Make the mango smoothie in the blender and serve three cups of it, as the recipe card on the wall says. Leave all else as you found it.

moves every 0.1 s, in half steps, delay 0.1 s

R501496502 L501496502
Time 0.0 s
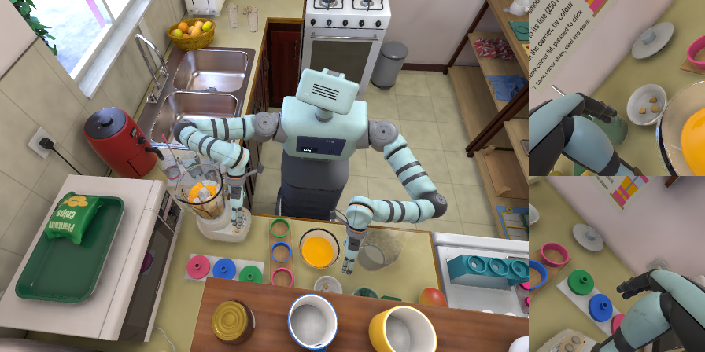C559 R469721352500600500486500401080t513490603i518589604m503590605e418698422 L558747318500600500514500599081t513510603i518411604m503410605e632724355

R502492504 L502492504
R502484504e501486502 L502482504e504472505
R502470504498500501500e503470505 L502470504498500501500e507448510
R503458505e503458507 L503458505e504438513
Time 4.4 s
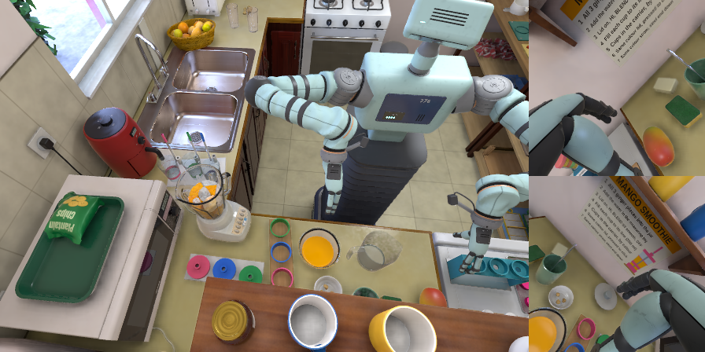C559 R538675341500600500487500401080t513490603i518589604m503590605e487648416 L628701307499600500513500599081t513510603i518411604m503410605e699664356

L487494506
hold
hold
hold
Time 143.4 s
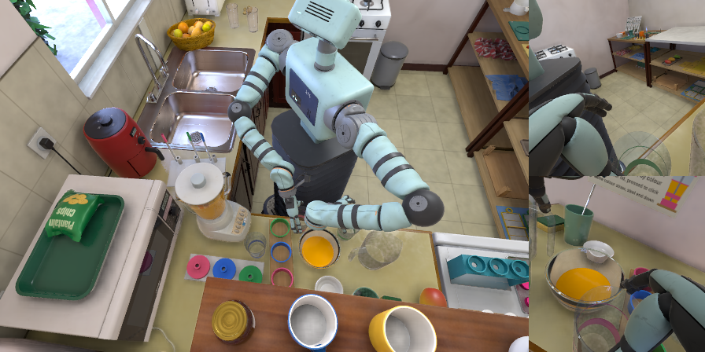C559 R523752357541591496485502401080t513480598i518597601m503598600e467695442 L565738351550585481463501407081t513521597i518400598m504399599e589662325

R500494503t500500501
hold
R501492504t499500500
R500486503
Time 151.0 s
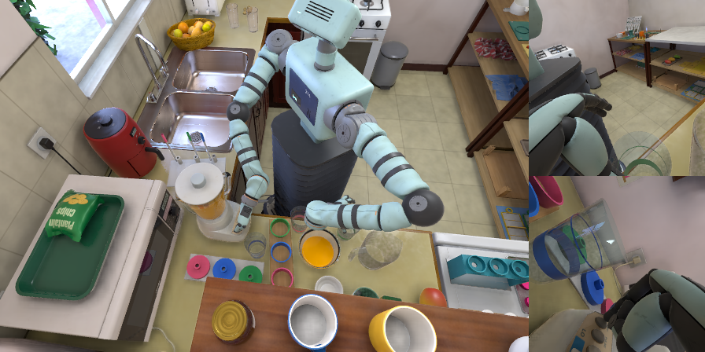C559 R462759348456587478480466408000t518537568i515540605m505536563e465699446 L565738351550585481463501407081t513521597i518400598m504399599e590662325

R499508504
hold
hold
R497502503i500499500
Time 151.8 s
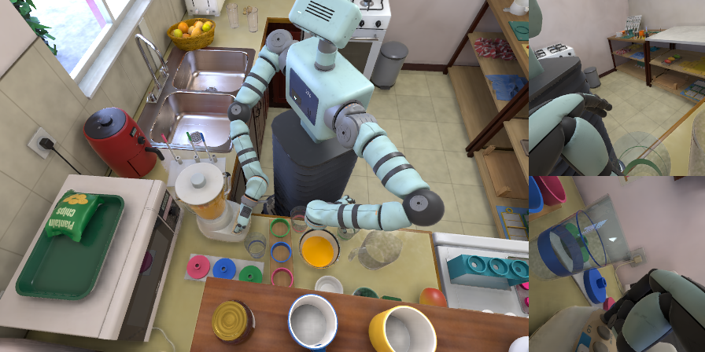C559 R461760348456587477480466408000t518537568i514541605m505536563e466700446 L565738351549585480463499407081t513521598i518401599m504401600e589662325

R508476500i500498499 L459488485483490511500t500490505i500514506m500512504
R513464499 L439484479473486516500t500493503i500513503m500511502
R514460500i499500500 L421474478468480521500t500492502i500511501
R516462501i500501500 L407464478465476524500t500489502i500505500m500505500
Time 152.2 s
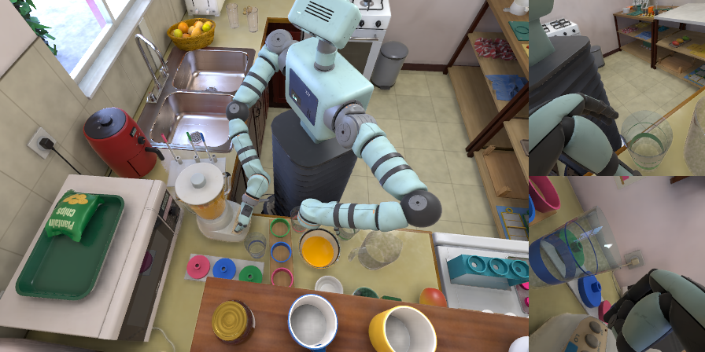C559 R463755347456587478480466408000t518537568i515539604m505536563e464699446 L553735346543585471473481406081t513510603i518418605m504416605e588661324

R513472501e499484493 L398454483466470528500t500492501i500503500m500505500
R507482501 L392444489469464531500t500494500m500505500
Ri500499500 L391438499472460531500t500498500i500503500m500501500
L394432508475460531500t500493501i500506501m500502500
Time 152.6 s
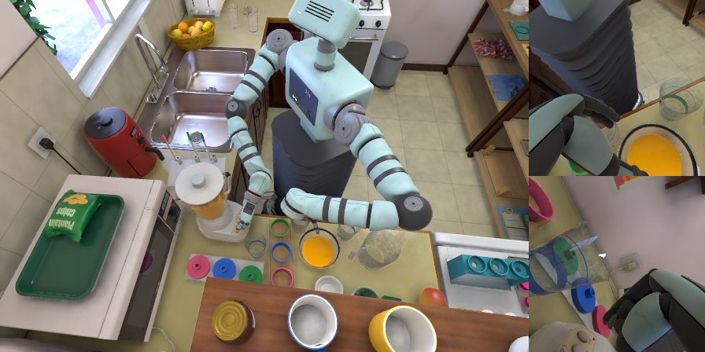C559 R465750347456587478480466408000t518537568i515540604m505536563e463696445 L533726342535585460498458409068t513501605i518422605m504421605e582662323

L394428513482458533500t500499500i500501500m500501500
Ri500501500 L395426517487456533500i500499500
L398426523492454531500
L400426527496454530500
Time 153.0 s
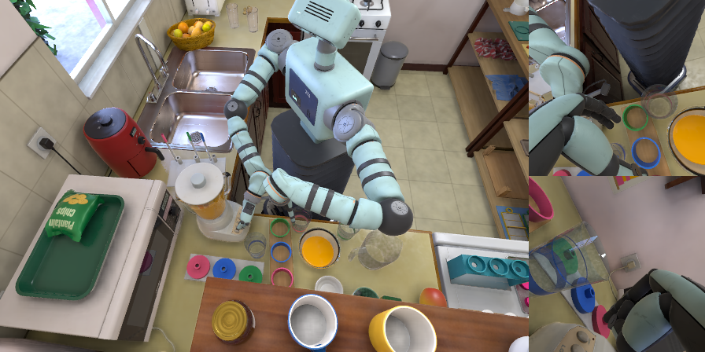C559 R465750347456587478480466408000t518537568i515539604m505536563e463696445 L506710344528586458542450424063t513499605i518424605m504422605e571663320

L400424530502452530500i500499500
L398426532507452530500
L397430533511452528500
L397434533516452527500
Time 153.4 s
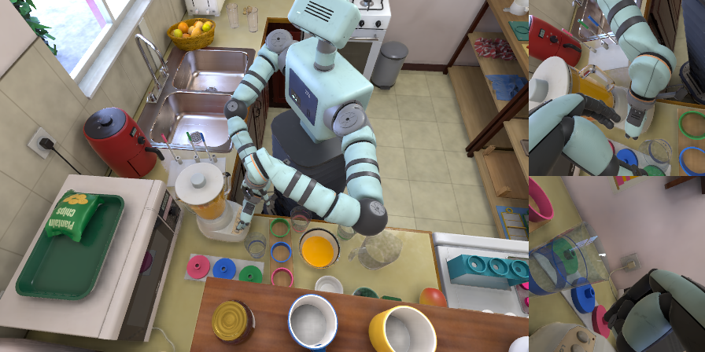C559 R465750347456587478480466408000t518537568i515540604m505536563e463696445 L483694350522593470576464445064t513499604i518423605m504422605e555662320

L395438534519452527500
L395446534523452525500
L397456530527454521500
L401466526528456520500e432510523
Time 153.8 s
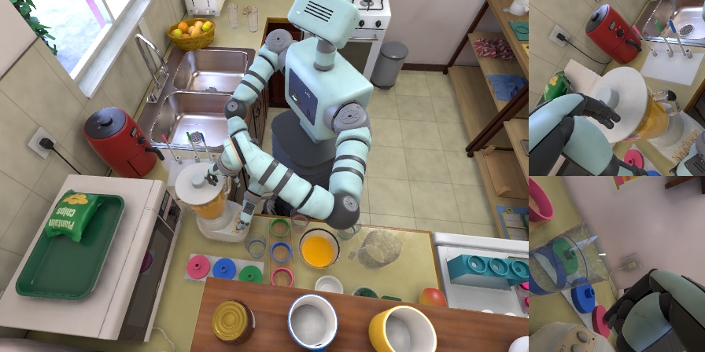C559 R465750347456587478480466408000t518537568i515540604m505536563e463696445 L459682358512599492595486474064t513499604i518422605m504422605e539659323

L412476520527462515500
L428484516523470511500
L449492512516480510500
L470496510510488507500
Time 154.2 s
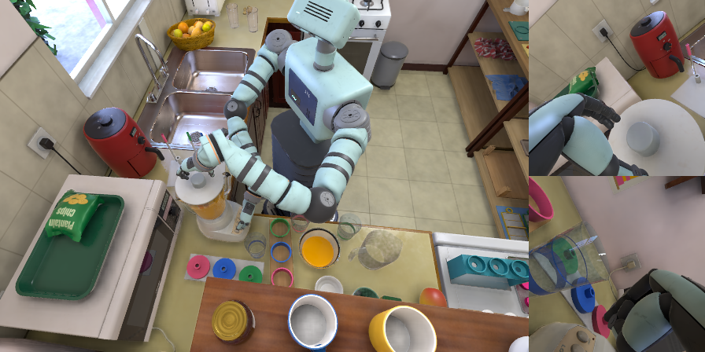C559 R465750347456587478480466408000t518537568i515540604m505536563e463696445 L441677362503599513600498498064t513499604i518422605m504422605e526660328

L487496507
hold
L501498504499498501500
hold
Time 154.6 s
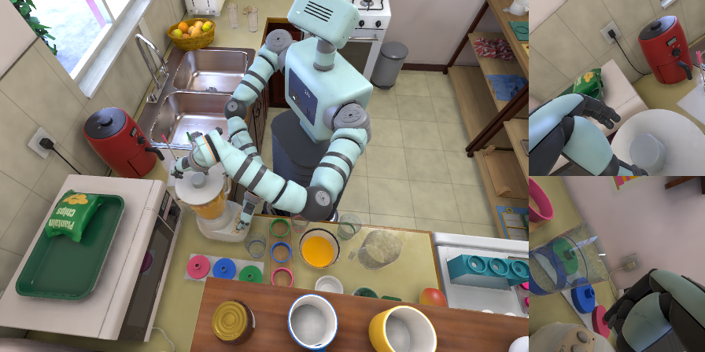C559 R465750347456587478480466408000t518537568i515540604m505536563e463696445 L438677363500599516600500502064t513499604i518422605m504422605e524661329

R500496503 L500498503500500500500
hold
hold
L503506506
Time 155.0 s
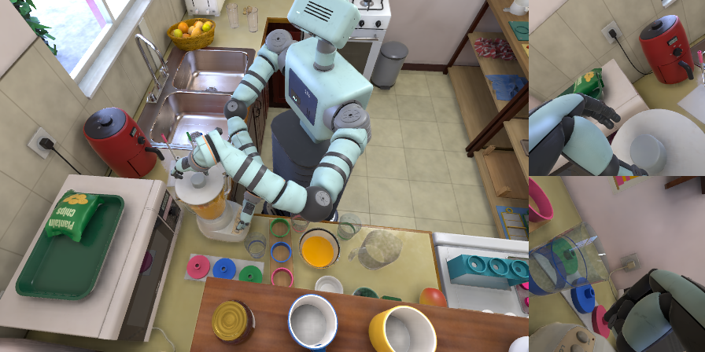C559 R465750347456587478480466408000t518537568i515540604m505536563e463696445 L438677363500599516600500502064t513499604i518422605m504422605e524661329

L503516506
L501528507
L500536508
L500538508
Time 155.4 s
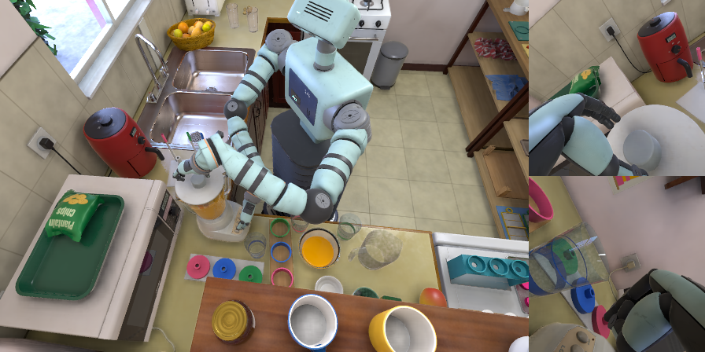C559 R465750347456587478480466408000t518537568i515540604m505536563e463696445 L438681363500599516600500502064t513499604i518422605m504422605e525664328

L501534510
L500526508
L501514507
hold
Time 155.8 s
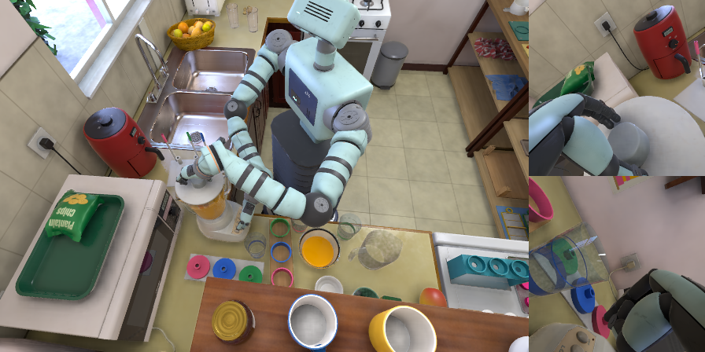C559 R465750347456587478480466408000t518537568i515540604m505536563e463696445 L438690364500599516600500502064t513499604i518422605m504422605e525668328

L501500504
hold
hold
Lt500497500i500502500m500503500
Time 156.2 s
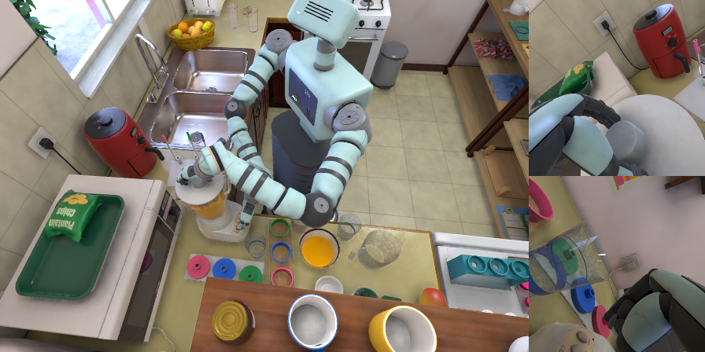C559 R465750347456587478480466408000t518537568i515540604m505536563e463696445 L438690365500599516600500502064t513499604i518422605m504422605e525669328

Lt500495500i500504500m500505500
Lt500495500i500504500
Lt500495500i500504500m500505500
Lt500495500i500505500m500505500
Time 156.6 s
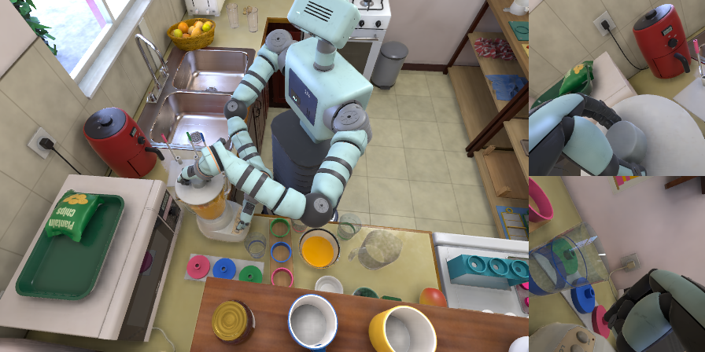C559 R465750347456587478480466408000t518537568i515540604m505536563e463696445 L438690365500599516600500502056t513495604i518426605m504427605e525669328

Lt500495500m500505500
Lt500496500i500505500m500505500
Lt500496500i500505500m500505500
Lt500496500i500505500m500505500
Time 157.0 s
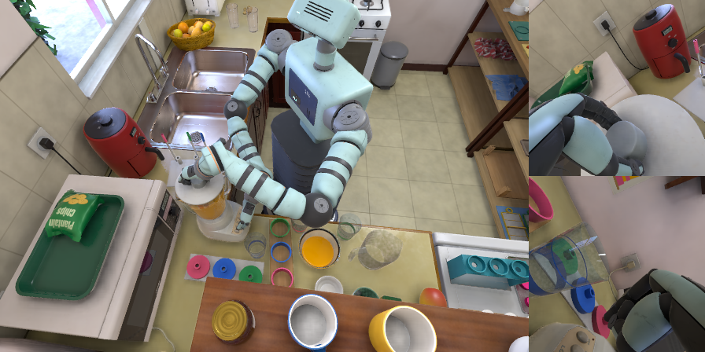C559 R465750347456587478480466408000t518537568i515540604m505536563e463696445 L438690365500599516600500502046t513490605i518431605m504433605e525669328

Lt500501500i500505500m500505500
Lt499500500i500501500m500501500
Lt500486498i500508499m500504499
L503496503t502472494i499516497m500508498
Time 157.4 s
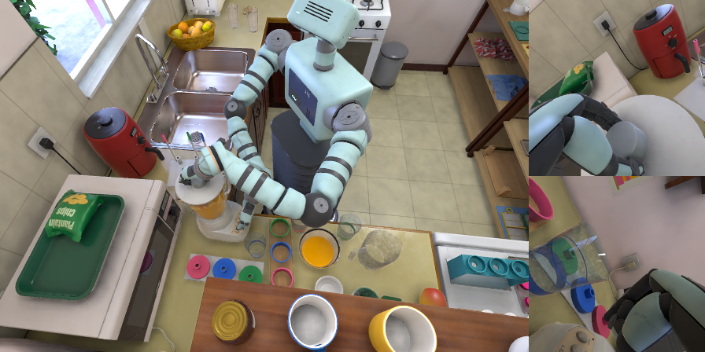C559 R465750347456587478480466408000t518537568i515540604m505536563e463696445 L437690365500599516600500502043t513490605i518435606m504435606e525669328

Lt503464489i499522494m500512496
hold
Lt503465488i499524493m500514496
hold
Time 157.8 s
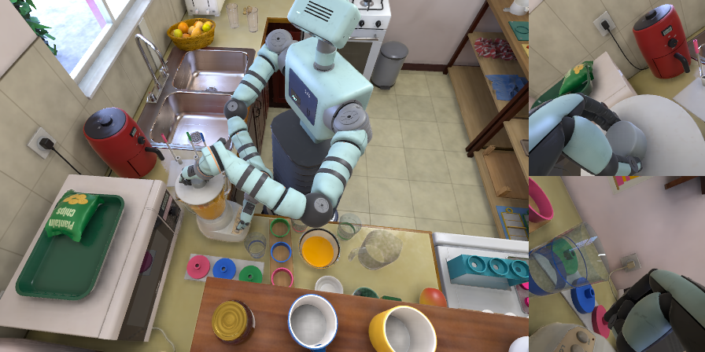C559 R465750347456587478480466408000t518537568i515540604m505536563e463696445 L438690365500599516600500502039t513487604i517435605m503436605e525669328

hold
hold
L500492503
L500484503
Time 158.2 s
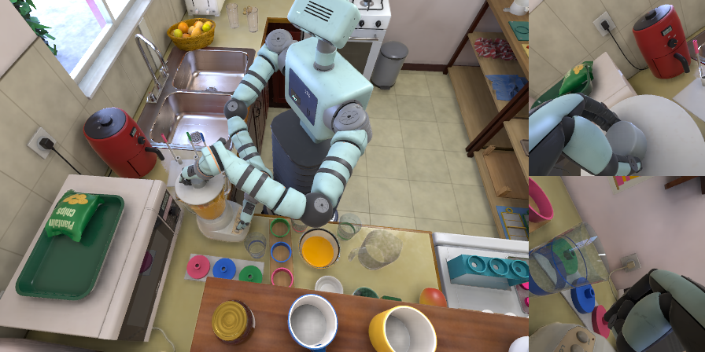C559 R465750347456587478480466408000t518537568i515540604m505536563e463696445 L438690365500599516600500502039t513487604i517436605m503436605e525669328

L501478501
L501472501
L504474504
L503482506
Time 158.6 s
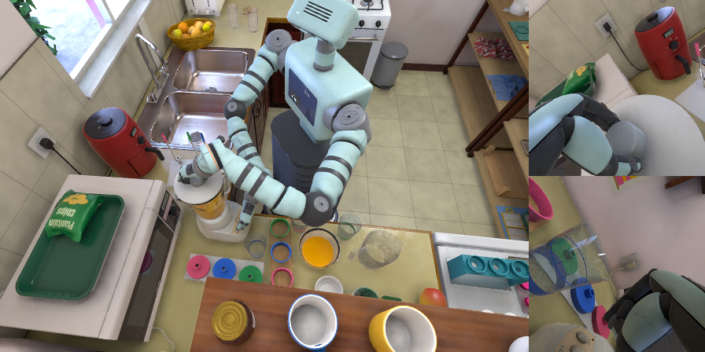C559 R465750347456587478480466408000t518537568i515540604m505536563e463696445 L438687364500599516600500502039t513487604i517436605m503436605e525667328

L501488504
hold
hold
hold
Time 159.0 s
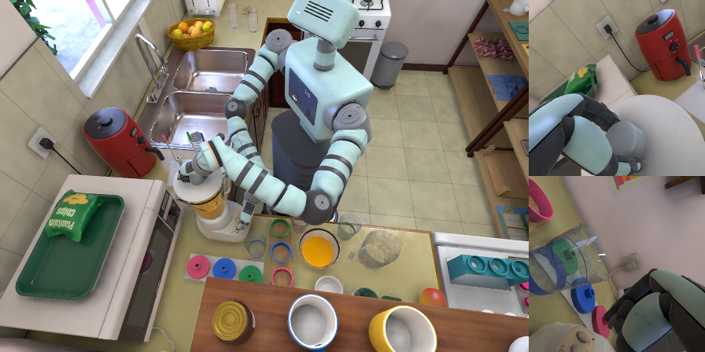C559 R465750347456587478480466408000t518537568i515540604m505536563e463696445 L438685364500599516600500502039t513487604i517436605m503436605e525666328

L501490504t502467489i500522494m501513496
L503480500500498500500t501471492i500520495m501512497
L508470486500496500500t501473493i500518496m501511497
L515464470500492500500t501475494i500517496m501510497
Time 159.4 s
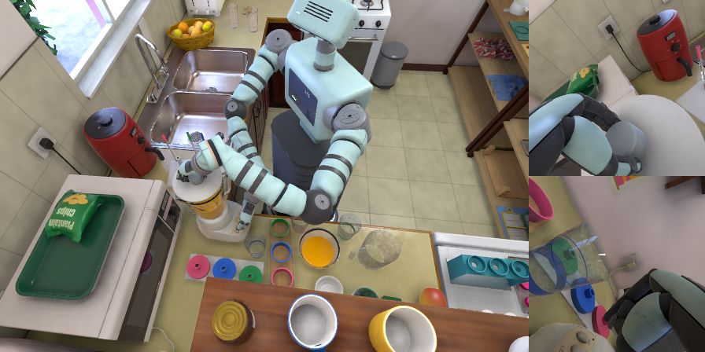C559 R465750347456587478480466408000t518537568i515540604m505536563e463696445 L438683363500599516600500503039t513487604i517436605m503436605e525665328

L524470448500486500500t501476494i500516496
L534482426500482500500t501477495i500515497m501509498
L542502412500478500500t501478495
L548518406500476500500i499514497
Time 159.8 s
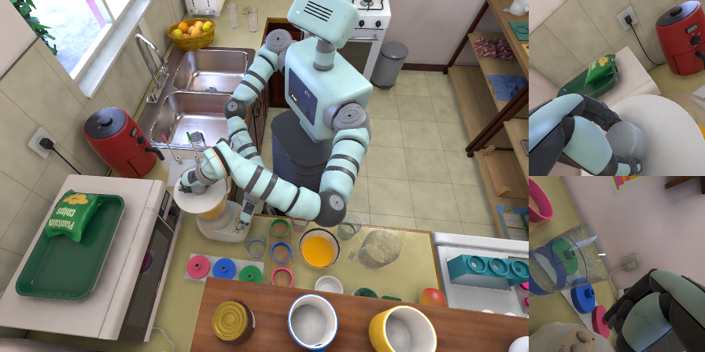C559 R465750347456587478480466408000t518537568i515540604m505536563e463696445 L443678352498599516599500513039t512488604i518436605m503436605e532661325

L549530405499476499500
L548536406499476499500
L546542411500476500500t501479496
L548548412497474500500i499513498m500508498
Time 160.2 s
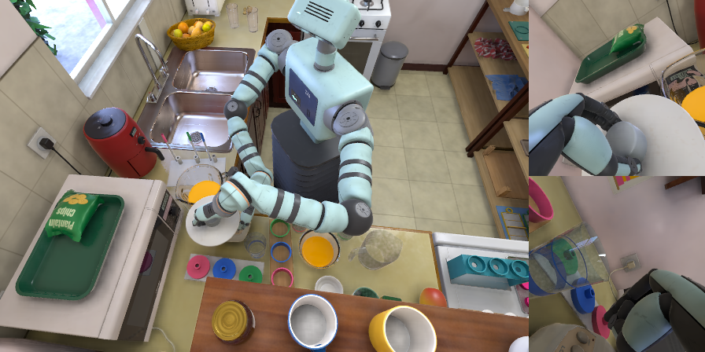C559 R465750347456587478480466408000t518537568i515540604m505536563e463696445 L454686328495599516594500533039t512488604i518436605m504436606e547663321

L549552414497474500500
L548554415500476500500t502479496
L548556415500476500500
L548560418499476499500
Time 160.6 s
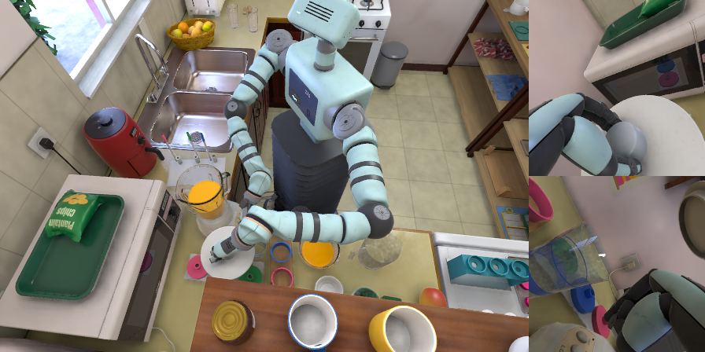C559 R465750347456587478480466408000t518537568i515540604m505536563e463696445 L463697310492599515588500548040t512488604i518436606m503436606e560666319

L548562421499474499500
L546562422499474499500
L545566423497476500500
L545568426499476501500
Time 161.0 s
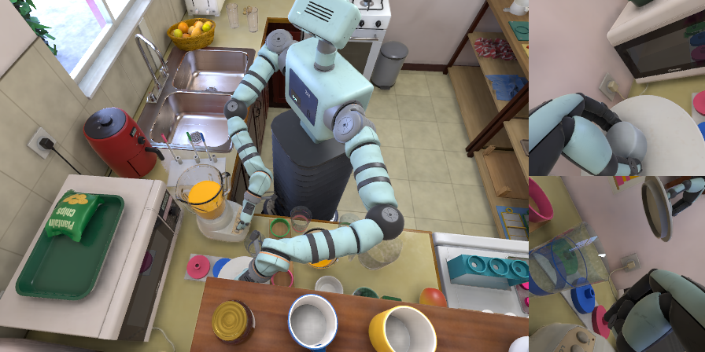C559 R465750347456587478480466408000t518537568i515540604m505536563e463696445 L475714288490599513575499566040t512488604i518436606m503436606e568669319

L544572428500474500500
L542574429499474499500
L541578433497476500500
L541580436497476500500
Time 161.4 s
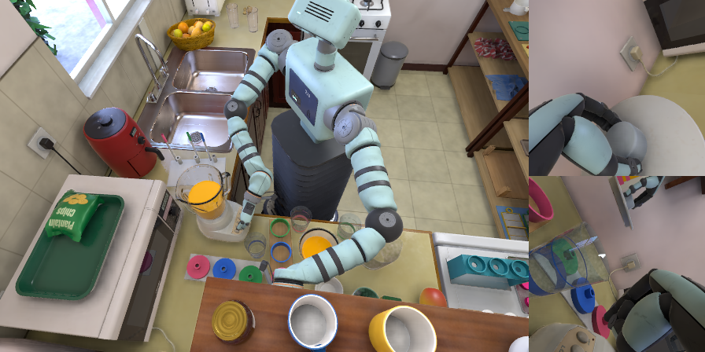C559 R465750347456587478480466408000t518537568i515540604m505536563e463696445 L484731271488599510561499579040t512488604i518436606m503436606e569675320

L538582442500476500500
L535582448500476500500
L530578459497478500500
L522570469497480500500
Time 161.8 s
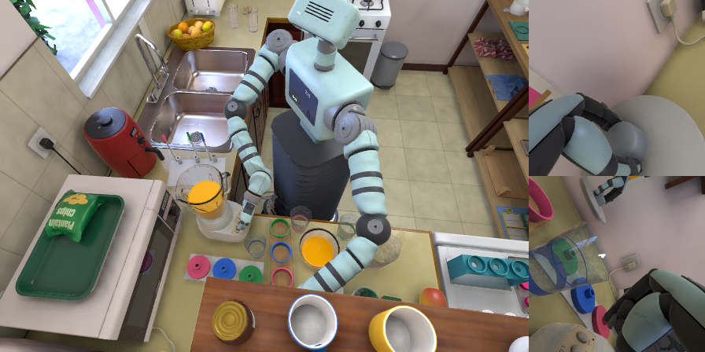C559 R465750347456587478480466408000t518537568i515540604m505536563e463696445 L493750258486599508546499589040t512488604i518436606m503436606e566686321

L518564476499484499500
L514558483500486500500
L508548491499490501500
L504536499
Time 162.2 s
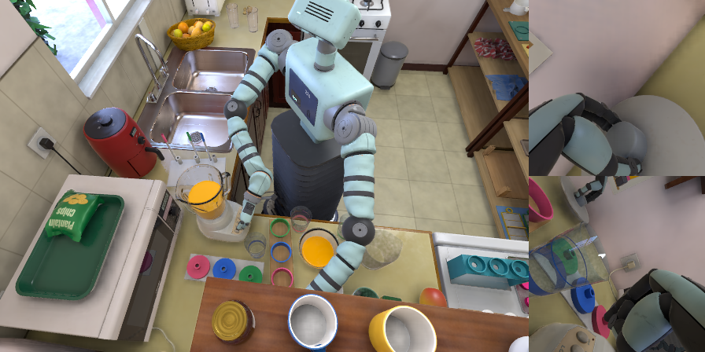C559 R465750347456587478480466408000t518537568i515540604m505536563e463696445 L497765252485599506536499593040t512488604i518436606m503436606e558695323

L500522503
L499510504t503479496i499513497
L500502506
hold
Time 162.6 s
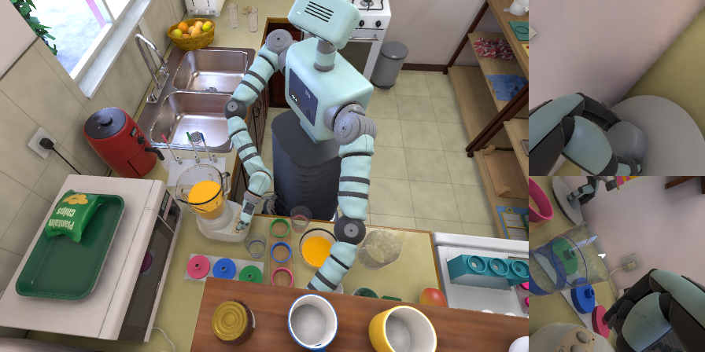C559 R465750347456587478480466408000t518537568i515540604m505536563e463696445 L497770251485599506535500594040t512488604i517436606m503436606e553699325

hold
hold
R504488504501496504500 Lt501484497i500510498m501506498
R509476506501492510500 Lt500494500i500503500m500502500
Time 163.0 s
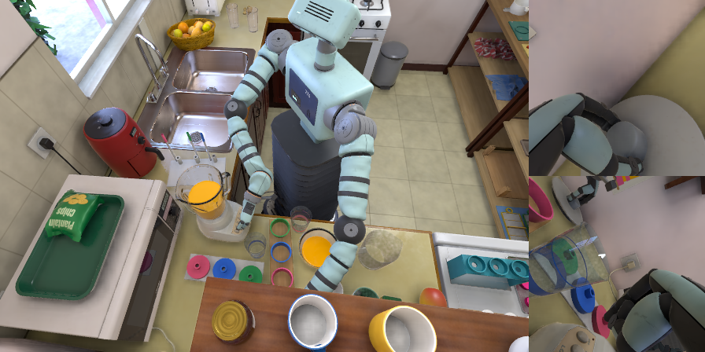C559 R465750347456587478480466408000t518537568i515540604m505536563e463696445 L497771251485599506535500594040t513488604i517436605m503436605e553700326

R513460504501484516500 L500494506t500501500i500499500m500499500
R514448503502478521500 L500492506t500501500i500499500m500499500
R511450503502480521500 L501488504t500501500i500498500m500498500
R508460503500484517500e490466496 L501482504t500502500i500498500m500497500
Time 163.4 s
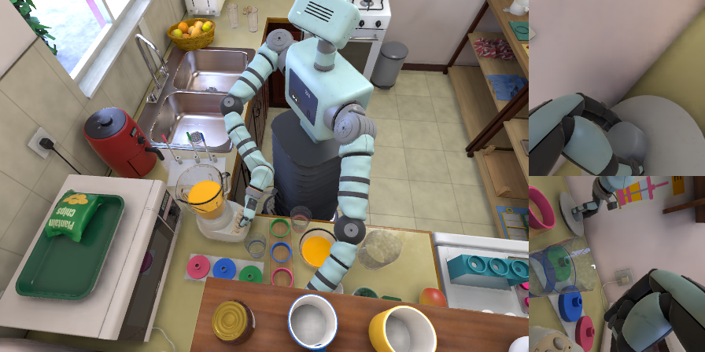C559 R468741347448581473497466406000t518537568i515540604m505536563e460691446 L497770251485599506535500594043t513490605i517434606m503435606e553699325

R506474503500490511500 L504470504t500505500i500495500m500494500
L504456504t500509500i500490500m500489500
L499444507501500501500i500490500m500490500
L490438510504500507500
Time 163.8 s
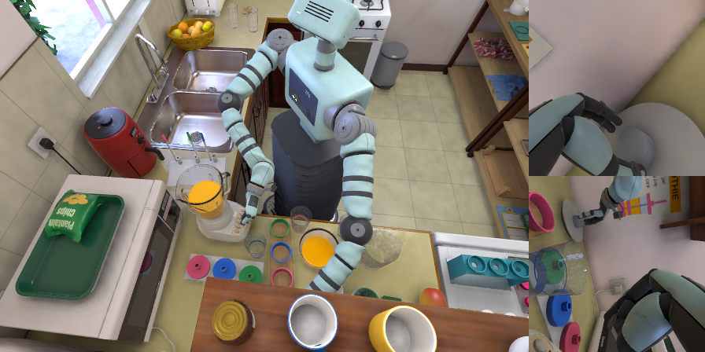C559 R468737347444577469505467406000t518537568i515540604m505536563e458686445 L497763251485599506535500594057t513496605i518427606m503427606e557696324

L473440516507502516500t500502500
L452442523510506521500
L434442530513508527500
R500496503 L420442536517508534500
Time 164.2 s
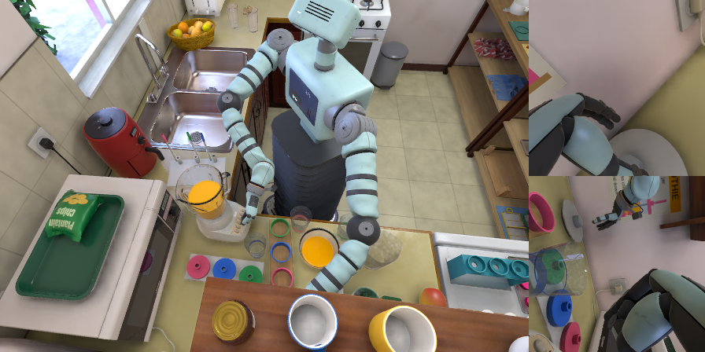C559 R469737347444577470505467406000t518537568i515540604m505536563e458686445 L491752254475596511537499593065t513500605i518422606m503422606e560691322

L412438540520508537500t500499500
L408434544519508538500
L410432546519508538500
L413430548520510540500
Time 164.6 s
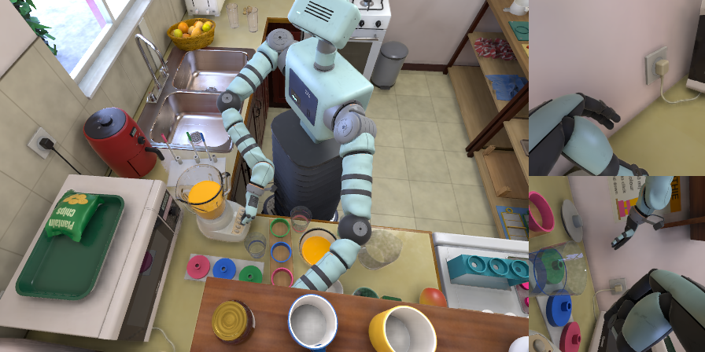C559 R468737347444577470505467406000t518537568i515540604m505536563e458686445 L468737263450582528544497590064t513499605i518422606m503422606e555692323

L417430547521510544500
L422430544521510544500
L435438537519510541500
L449448531517508537500
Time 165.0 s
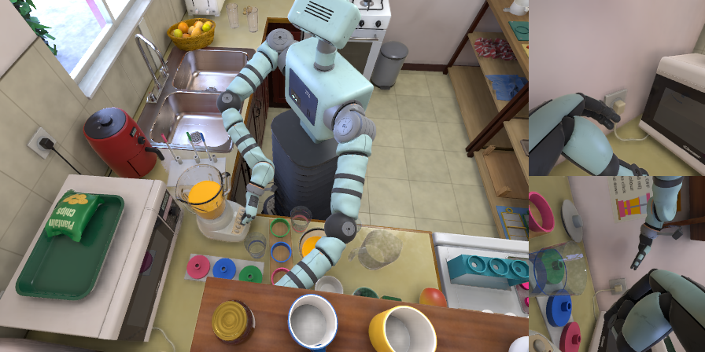C559 R468737347444577470505467406000t518537568i515540604m505536563e458686445 L449722273430557544552497586064t513499605i518422606m503422606e546694325

L468462521513504527500
L483476514507502516500
L496486510503502508500
hold
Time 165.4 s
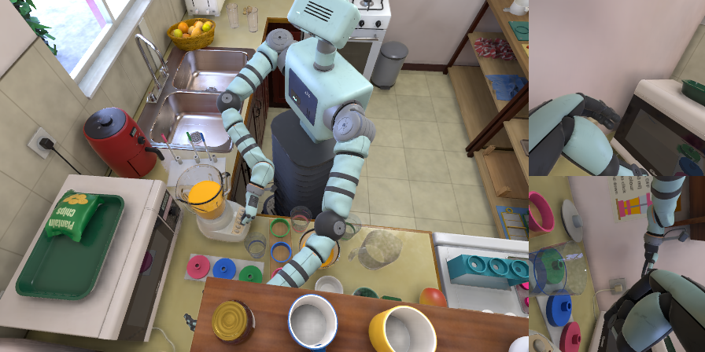C559 R468737347444577470505467406000t518537568i515540604m505536563e458686445 L442715277423540550555500584064t513499605i518422606m503422606e539696328

L501496504500500500500
hold
hold
hold
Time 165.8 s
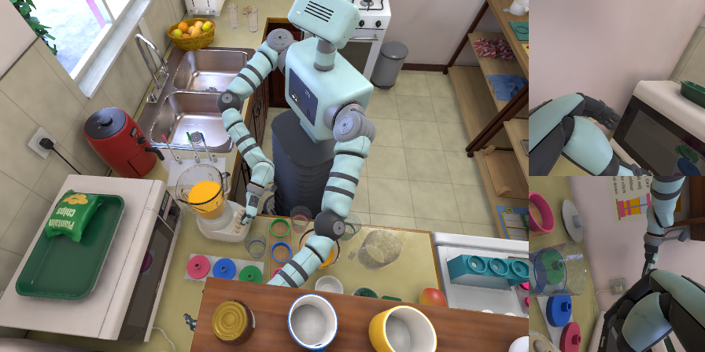C559 R469737347444577470505467406000t518537568i515540604m505536563e458686445 L442715277423540551555500583064t513499605i518422606m503422606e538696328

hold
R501496504 L503494506
L504492507
hold
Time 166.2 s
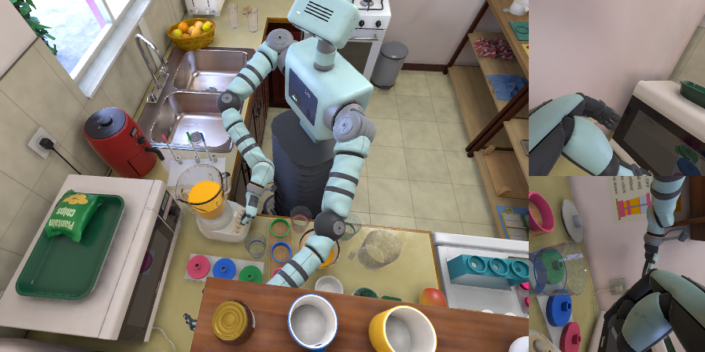C559 R468737347444577470505467406000t518537568i515540604m505536563e458686445 L442714277423540551555500583064t513499605i518422606m503422606e539696328

hold
hold
L500496506 B499499503
B497498513
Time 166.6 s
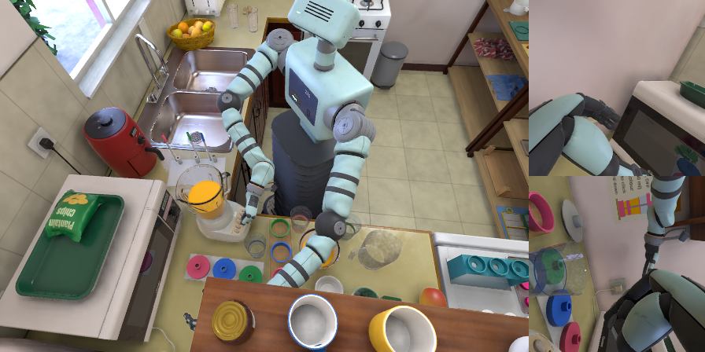C559 R468737347444577469505467406000t518537568i515540604m505536563e458686445 L442714277423540551555500584064t513499605i518422606m503422606e539697328

B494495526
B491492539
B489490551
B487488561
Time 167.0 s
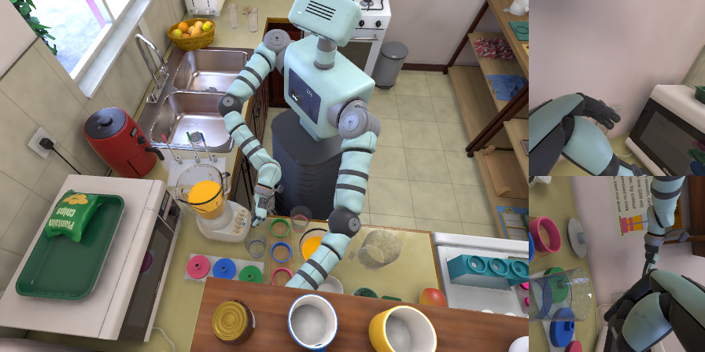C559 R480737344448577464514467407000t518537568i515540604m505536563e460686442 L460715272419540543547500588064t513499605i518422606m503422606e550697331

B486487567
B485486570
B484486572
B485486571
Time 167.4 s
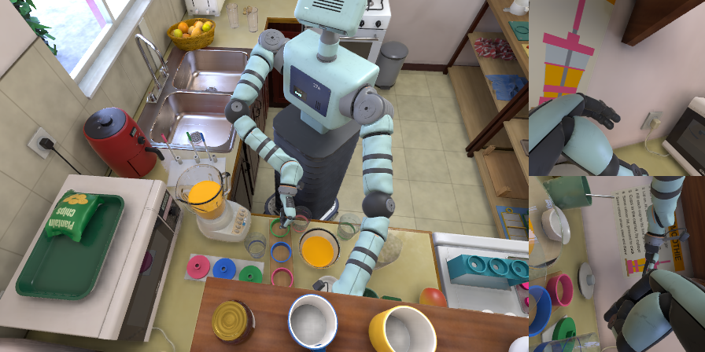C559 R507737342456577454533467412000t518537568i515540604m505536563e466686434 L502714268412540525527500596064t513499605i518422606m503422606e576697343

B486487566
B487488559
B489490550
B492493538
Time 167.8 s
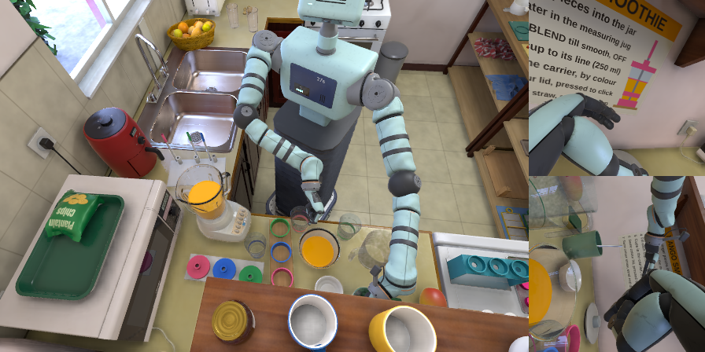C559 R531736346466577446550467420000t518537568i515540604m505536563e474686427 L541714272408540507508500600064t513499605i518422606m503422606e600697361

B495496525
B497498511
hold
hold
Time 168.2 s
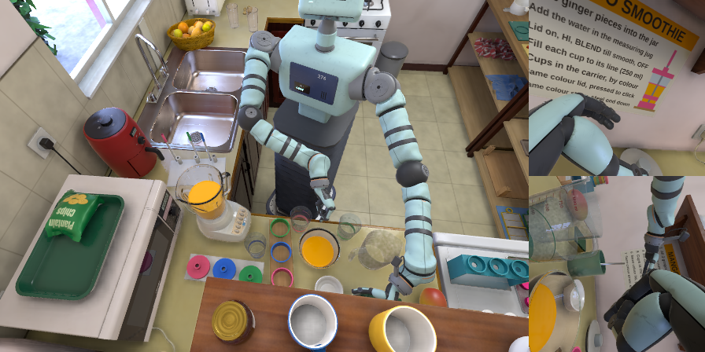C559 R539737348469577444555467423000t518537568i515540604m505536563e478686425 L554714274408540502502500600064t513499605i518422606m503422606e608696369

hold
hold
R499494506
hold
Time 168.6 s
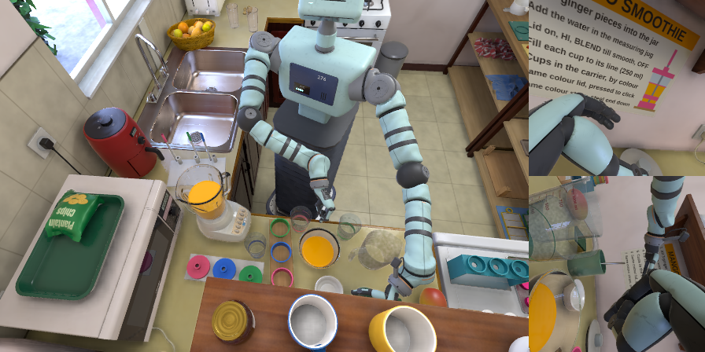C559 R539737347469577445555467423000t518537568i515540604m505536563e477686425 L553714274408540502502500600064t513499605i518422606m503422606e609697369

hold
hold
Ri500498500
Rt499500505i499506502m500501502
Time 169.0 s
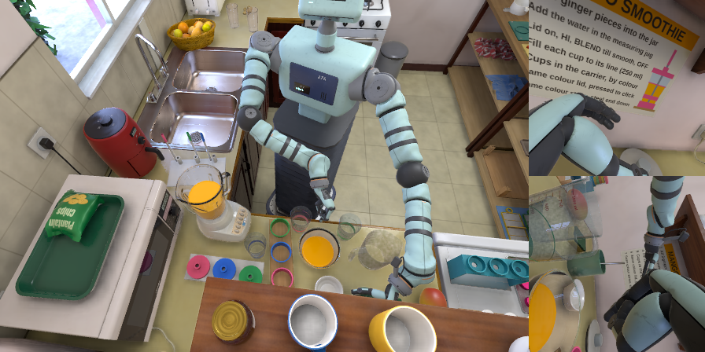C559 R539736348469577444555467423000t518537568i515540604m505536563e477686425 L553714274408540502502500600064t513499605i518422606m503422606e609697369

Rt498492523i498529503m499507516
Rt497471535i500553496m498532533
Rt497446525i502558486m498559529
Rt495439503i502542484m499568512
